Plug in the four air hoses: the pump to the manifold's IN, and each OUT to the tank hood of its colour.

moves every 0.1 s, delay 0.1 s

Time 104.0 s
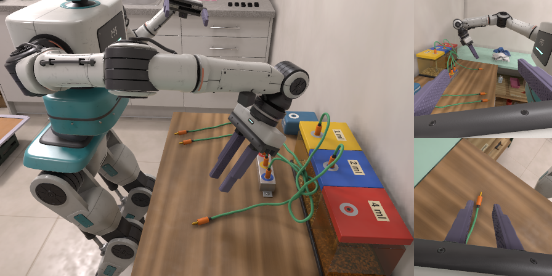C535 R507628379447582479462499592036e472555373 L484574535511507401404476487128e420617596

R491526493
R494520496500500500500
R497510499
hold
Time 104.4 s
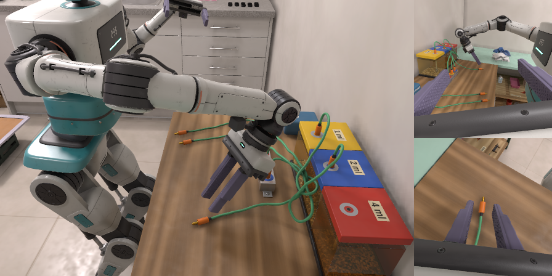C535 R504636377447582479463500593036e471559370 L484574535511507401404476487128e420617596

hold
R501500500
hold
R498506500500501500490
R495516499
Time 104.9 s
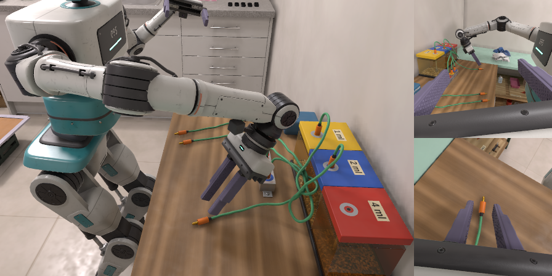C535 R504637377447582479463500593036e471559370 L484574535511507401404476487128e420617596

R494522498500501500500
R495522498
R495519498
R497514499
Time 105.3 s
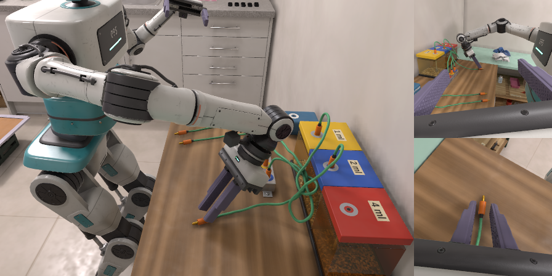C535 R501646376447582479464500593026e471563369 L484574535511507401404476487128e420617596

R498508499
hold
R500501500500500500474
hold
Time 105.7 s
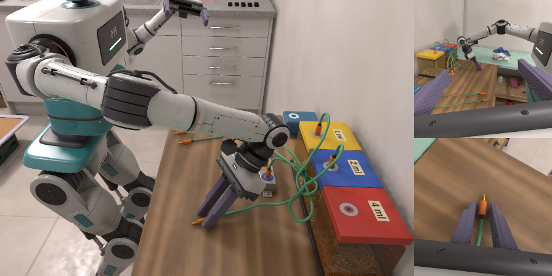C535 R501648376447582479464500593026e471564369 L484574535511507401404476487128e420617596

hold
hold
hold
hold
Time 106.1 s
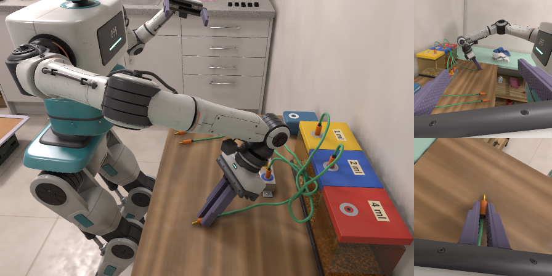C535 R501648376446582479464500593012e471564369 L484574535511507401404476487128e420617596

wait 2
R501491498
R503479497e498487500
R509468497501500498500
R514463495502500495500
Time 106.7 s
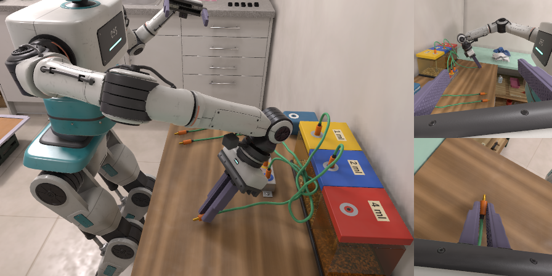C535 R502640375448583480464500593012e470560369 L484574535511507401404476488128e420617596

R521460493504500489500
R527460491506500483500
R533462490508500479500
R536464489510500477500
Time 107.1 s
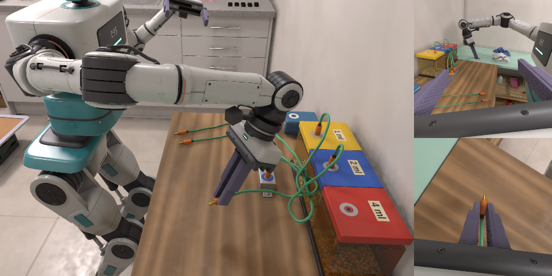C535 R516621371473596490464500593012e463551363 L484573535511507401404476488128e420617596

R539466488510500476500
R542467487509500475500
R544469486509500475500
R545471486510500474500e484500487
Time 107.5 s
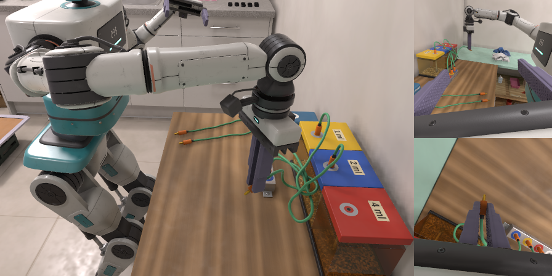C535 R532608366505600503463499593012e454548356 L484573535511507401404476487128e420617596

R547475485510500473500e484503487
R547478485510500472500e487507487
R546482486511500472500
R543486487511500472500
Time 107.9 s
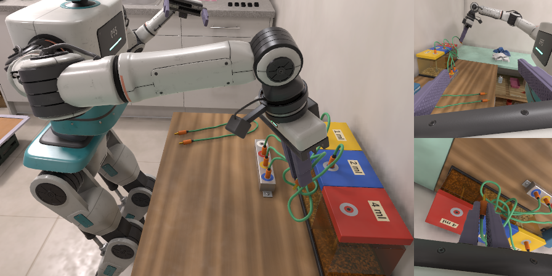C535 R552598360544588518463499593012e449551351 L484574535511507401404476487128e420617596

R538491489510500472500
R533496491510500474500
R527505492508500479500
R522512492506501484500
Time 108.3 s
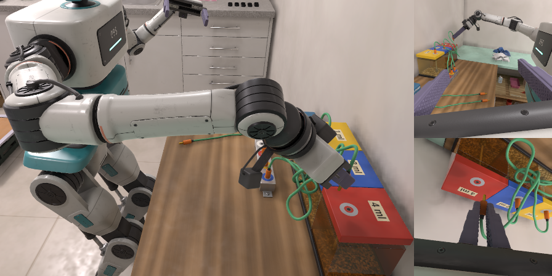C535 R567597355572563529462500593012e444561346 L484573535511507401404476487128e420617596

R512516495504501491500
R504516498
R500510501500500499500
hold
